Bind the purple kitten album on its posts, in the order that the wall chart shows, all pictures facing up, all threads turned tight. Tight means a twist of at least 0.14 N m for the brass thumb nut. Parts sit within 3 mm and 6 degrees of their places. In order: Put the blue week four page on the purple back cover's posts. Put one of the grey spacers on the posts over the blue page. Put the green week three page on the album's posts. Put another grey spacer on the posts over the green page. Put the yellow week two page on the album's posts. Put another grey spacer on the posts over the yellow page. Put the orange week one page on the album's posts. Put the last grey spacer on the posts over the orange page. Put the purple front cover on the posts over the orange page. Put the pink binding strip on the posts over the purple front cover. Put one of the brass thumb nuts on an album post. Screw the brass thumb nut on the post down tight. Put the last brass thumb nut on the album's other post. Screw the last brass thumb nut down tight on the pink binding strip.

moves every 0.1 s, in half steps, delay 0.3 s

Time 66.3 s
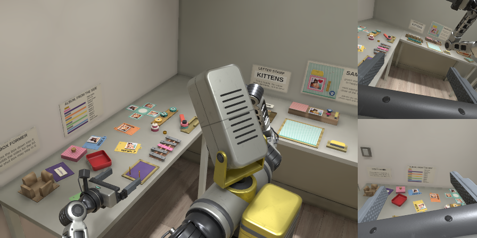C530 R521630542413507550546471584110e594690536 L459675460553507584584487448110e453706354

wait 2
L494502501501498503500
L487504505502494508500
L479506510504490515500
L471508511505486521500
L461510512506482526500
L452510514508478532500
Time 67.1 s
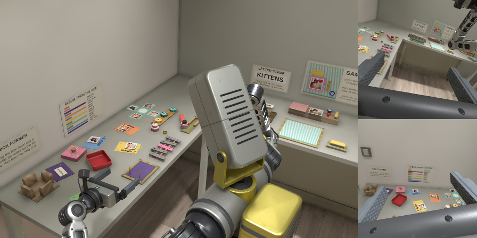C530 R521630542413507550546471584110e594690536 L458676460550508586586491450110e453706354

L442510514509476537500e497490491
L433508513509474544500e496488488
L426504510509470552500e496488488
L420500504508470559500e496488488
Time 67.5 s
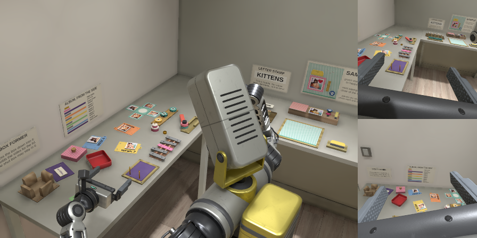C530 R521630542413507550546471584110e594690536 L448678463535513593592513464110e453705354

L415494501508468566500e496486488
L410486494508468573500e496484488
L410476487506468581500
L411466481502466586500
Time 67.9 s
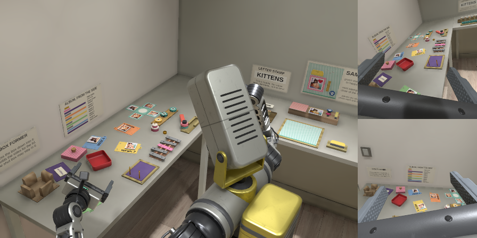C530 R521630542413507550546471584110e594690536 L431678465508515599584552485110e452703351

L419456477500468592500e497484486
L428446471497468597500e497480483
L439438466494468602500e498482484
L453432466490470607500e498482484
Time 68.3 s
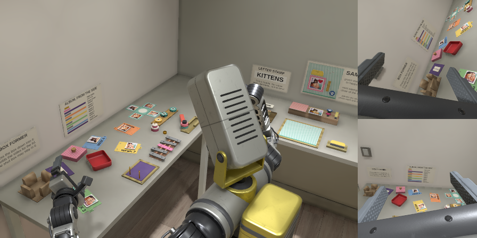C530 R521630542413507550546471584110e594690536 L412672462476506597537593504110e451700349

L469430467487472612500e497480486
L487430469485472615500e499484487
L504434473482472616500
L521442480479474616500
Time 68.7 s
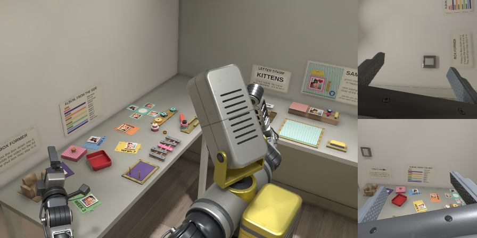C530 R521630542413507550546471584110e594690536 L399656454459480589449586496110e450694344

L533454486475478619500
L546470493474480620500
L553486497473482619500e502484487
L557508502469486617500e503486488
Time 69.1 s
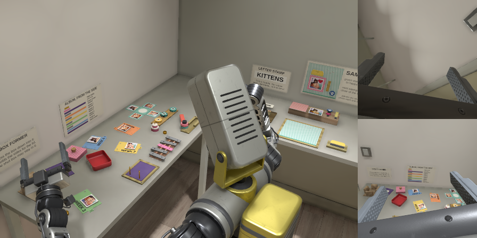C530 R521630542413507550546471584110e594690536 L402645450468461586406524475110e450691342

L554526503468488616500e503482485
L548544504467492613500
L540560501466498607500
L529572496464502603500e503482488
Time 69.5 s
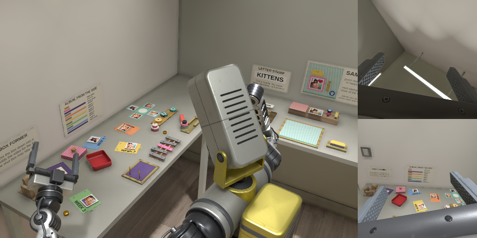C530 R521630542413507550546471584110e594690536 L414643449493463593429436469110e451687339

L519582489462504600500e504486491
L508590481461506594500
L496590473459510586500
L486588467458512580500
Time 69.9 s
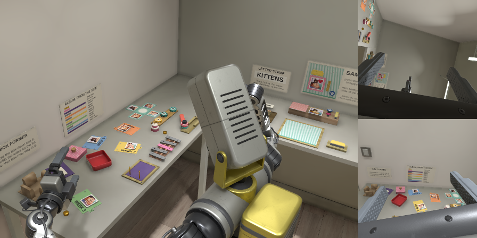C530 R521630542413507550546471584110e594690536 L422657449512492599501400491110e451682336

L479586459458512573500e504488491
L472578452458514566500
L467570449458514559500
L464560446461514551500
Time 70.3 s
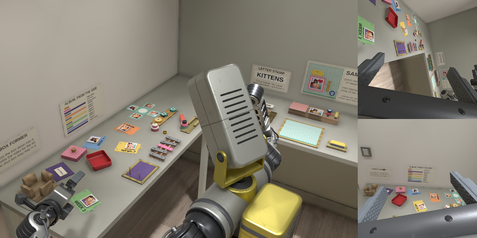C530 R521630542413507550546471584110e594690536 L420677442513531594561423517110e452678333

L465554445464512543500
L467544446465512537500
L472536449467510531500e501496498
L473530455470508526500e501498498
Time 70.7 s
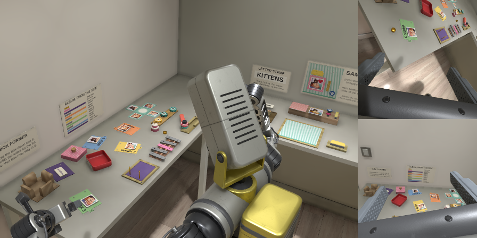C530 R521630542413507550546471584110e594690536 L412693429500564577590467527110e453674330

L476522460475508522500e502496497
L481514468482506517500e502496497
L488510475486504510500e501498498
L491506484491502506500
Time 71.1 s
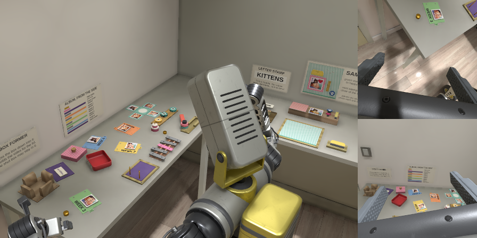C530 R521630542413507550546471584110e594690536 L407699420492577563596490525110e454673330

L496504492495500504500
hold
hold
hold
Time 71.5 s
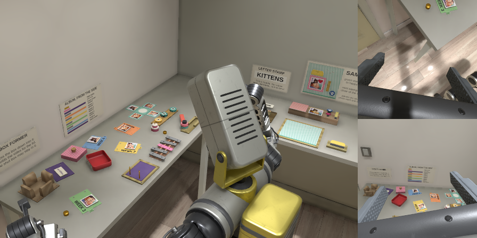C530 R521630542413507550546471584110e594690536 L404701415487582556597500523110e454673329

B500500498
B500500492
B500500483
B500500473
R502500501 L501498503 B500500464
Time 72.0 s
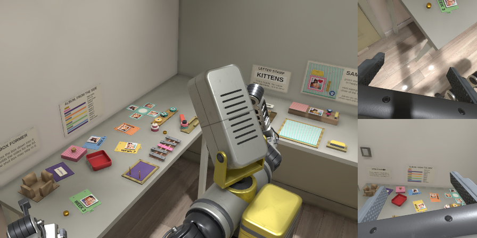C530 R522630542414507550546471584110e596690536 L404701417487582556598500522110e453673330

B500500456
L501500503 B500500449
B500500443
R502500501 L500500500500502500500 B500500436
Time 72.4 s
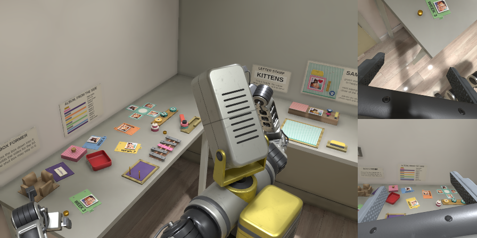C530 R533630544419507558553471579110e604690532 L405701430492582557599500514110e448673337

L500500500 B500500431
B500500427
R501500498 B500500423
L500500500 B500500421
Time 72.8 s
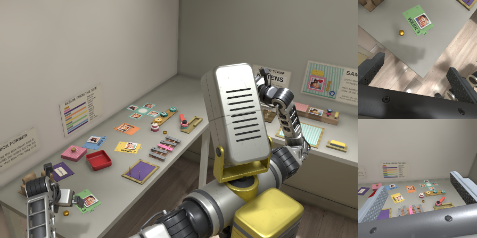C530 R560630545432507573569471566110e628690517 L410701460505582557600500492110e432673363

B500500420
B500500419
B500500420
B500500422
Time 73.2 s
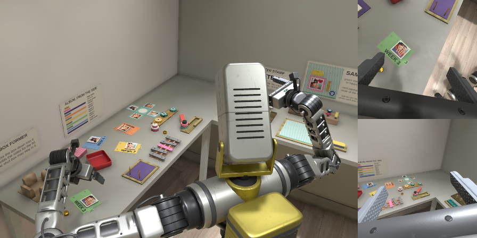C530 R587630540449507586581471551110e645690502 L422701489517582555596500471110e424673385

B500500425
B500500429
B500500435
B500500440
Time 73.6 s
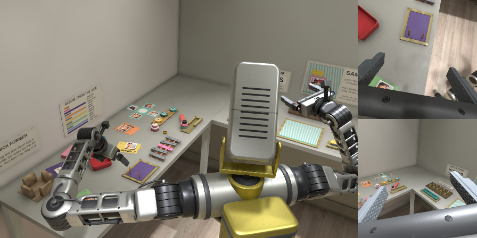C530 R615630528471507596591471530110e662690477 L443701518529582549586500449110e420673417

R499500502 B500500446
B500500454
L498500499 B500500462
B500500470
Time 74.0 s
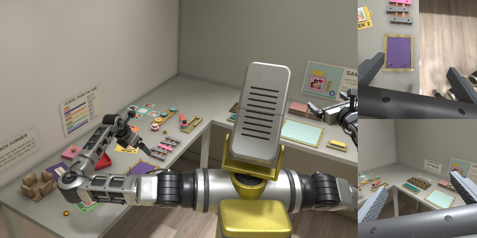C530 R635630513491507599595471511110e672690453 L465701537538582542574500433110e423673444

B500500479
R499500502 B500500488
L497500501500498500500 B501500496
R497500501 B506500500
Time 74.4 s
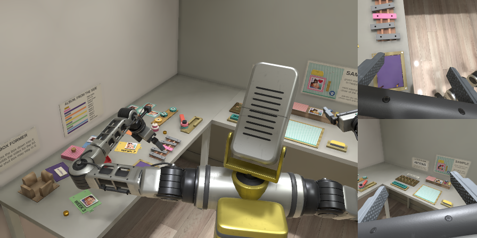C530 R646630503502507600596471500110e676690436 L479701546543582538566500425110e427673461

L498500499 B514500501
B522500500
B530500500
B537500500
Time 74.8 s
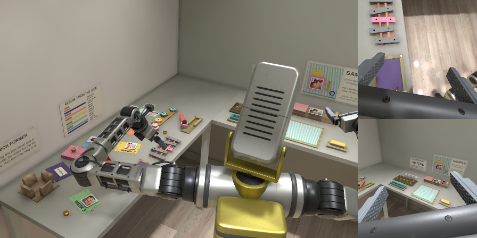C530 R646630504503507600596471499110e676690436 L480701547543582538566500425110e428673462

B544500500
B550500500
B555500500
B559500500
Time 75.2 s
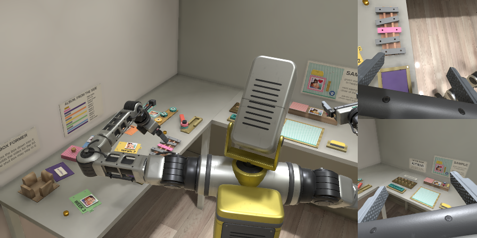C530 R648630518503507600596471499110e678690448 L482701561543582538566500425110e429673474

B563500499
B567500499
B569500500
B570500500
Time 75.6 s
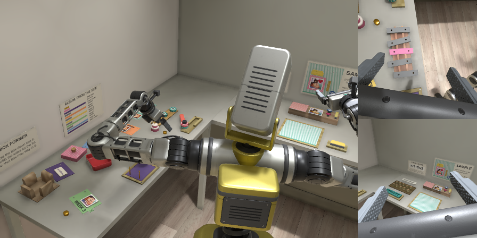C530 R651630543503507600596471499110e681690472 L485701586543582538566500425110e432673498

B570500500
B569500500
B568500500
R500500500 B565500500
